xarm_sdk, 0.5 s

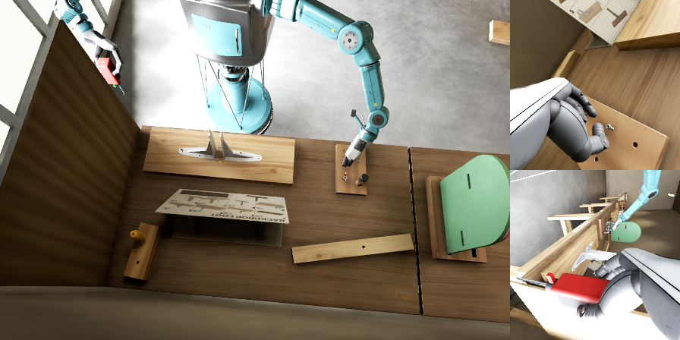R 450 -311 262, 68 14 -72, -18 98 1, 36, tips 16 19 124, 21 70 125, 4 71 125. L 465 629 58, 0 0 -100, -97 25 0, 5, tips 17 -33 106, 18 -62 108, 7 -43 74. Base. Camera 1032 396 1294, -32 -8 -94, -27 96 1
right.set_servo_cartesian([449.6, -310.8, 261.6, 178.8, 43.9, -170.2])
right.set_gripper_position(318)
right.move_thumb(15.5, 19.3, 124.5)
right.move_index(21.0, 69.8, 125.4)
right.move_middle(4.4, 70.7, 124.8)
left.set_servo_cartesian([465.4, 629.2, 58.4, -180.0, -0.1, -104.7])
left.set_gripper_position(44)
left.move_thumb(17.2, -32.5, 106.4)
left.move_index(17.8, -61.9, 107.8)
left.move_middle(6.7, -43.2, 73.6)
base.move(0.0, 0.0, 0.0)

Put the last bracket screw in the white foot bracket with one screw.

right.set_servo_cartesian([449.2, -310.8, 262.5, 178.8, 43.9, -170.2])
right.set_gripper_position(185)
right.move_thumb(18.2, 52.4, 114.4)
right.move_index(20.5, 48.3, 118.2)
right.move_middle(4.8, 59.8, 121.6)
left.set_servo_cartesian([465.5, 630.4, 40.1, -179.9, 0.1, -104.8])
left.set_gripper_position(41)
left.move_thumb(17.2, -31.8, 106.3)
left.move_index(17.7, -61.8, 107.6)
left.move_middle(6.6, -43.3, 73.8)
